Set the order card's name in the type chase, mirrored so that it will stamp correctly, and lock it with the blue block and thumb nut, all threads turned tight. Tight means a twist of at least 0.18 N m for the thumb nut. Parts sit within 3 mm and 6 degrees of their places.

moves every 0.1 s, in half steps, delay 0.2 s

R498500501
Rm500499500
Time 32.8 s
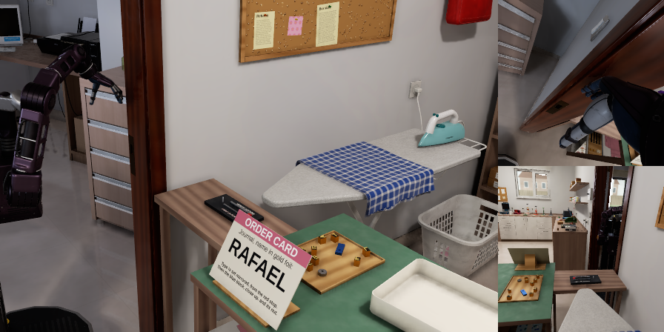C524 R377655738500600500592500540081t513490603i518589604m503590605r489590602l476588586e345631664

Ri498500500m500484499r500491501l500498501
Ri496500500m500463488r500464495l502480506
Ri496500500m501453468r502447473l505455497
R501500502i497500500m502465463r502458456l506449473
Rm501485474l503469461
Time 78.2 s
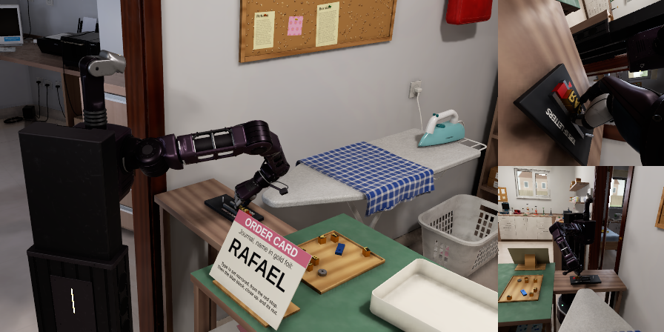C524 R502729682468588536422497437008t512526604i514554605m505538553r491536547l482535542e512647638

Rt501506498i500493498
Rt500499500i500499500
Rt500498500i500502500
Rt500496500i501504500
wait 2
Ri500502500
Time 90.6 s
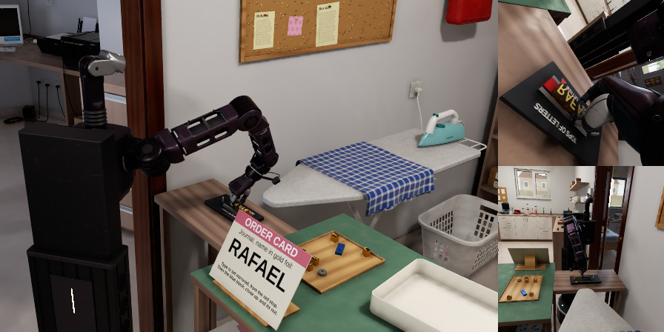C524 R499729685482596520423498437008t512525604i513554605m506537553r491535547l482535543e503636658

hold
Rt501506499i501494499
Rt500501500i500500501
Rt500498500i500502500
Rt500497500i500503500
Ri500502499
hold
Ri500501500m500500501r500500501l500500501
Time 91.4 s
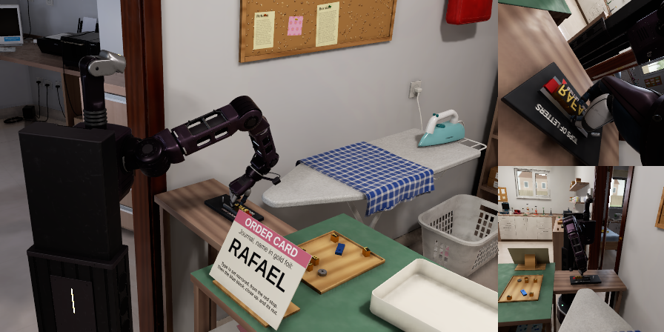C524 R499729685482596519423498437013t512522604i513557605m506537553r491535547l482535543e503636658

Rt501498500i500502500m500499505r500500503
R497488499t501496500i500504500m500500505r500499503l500498504
R497468499m500500505r500499506l500499503
R504450494499510498500m500500505l501498503
R518440485495526493500l501499503
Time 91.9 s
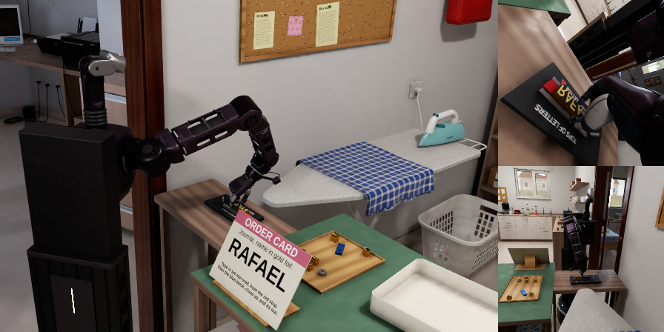C524 R499727685481596519423498437018t513518604i513560605m506537558r491534551l481534546e502634657

R533444475492546490500t500499500r500500502
R541456468492558490500m500500501e498464449
R546472464492564490500l500500501e499472451
R546480462494566489500
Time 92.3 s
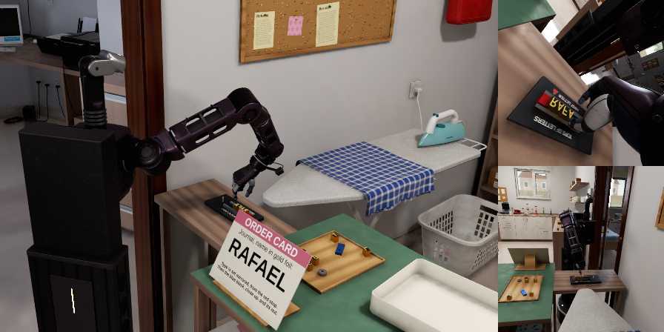C524 R505717681492598519409500459019t513517604i513561605m506537562r491534555l482533549e502626648

R544484463495568491500
R541484461499568492500
R543486461500568494500
R541488461502566493500
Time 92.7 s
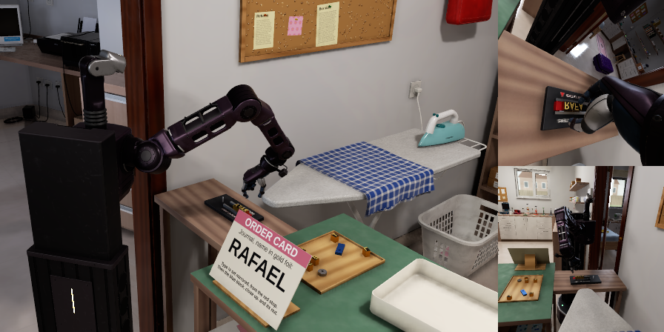C524 R515713674506598517400505504019t513517604i513561605m506537562r491534555l482533550e501621638

R541492461504566494500e492486454
R539492460507568495500
R537492461507568495500
R537492461508568497500
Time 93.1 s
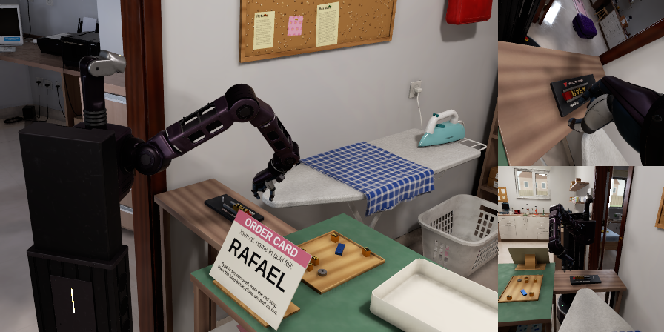C524 R524711666516598514413508548019t513517604i513561605m506537562r491534555l482533550e500618628

R537494461508568497500
R534496460508566499500
R532496460508566499500
R530498459511566500500
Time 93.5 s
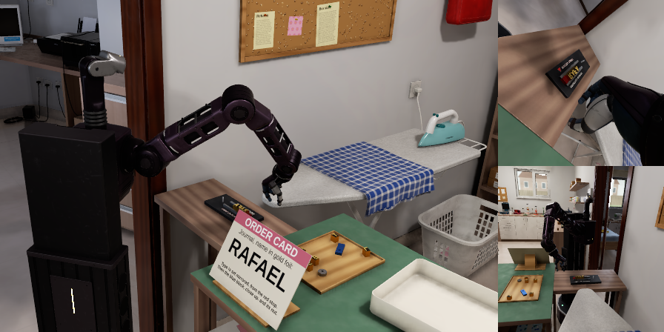C524 R532710658523597510444505583019t513517604i513561605m506537562r491534555l482533550e498616617

R530498459511566502500
R530498459511568502500
R528498460510568503500
R526500461510568503500
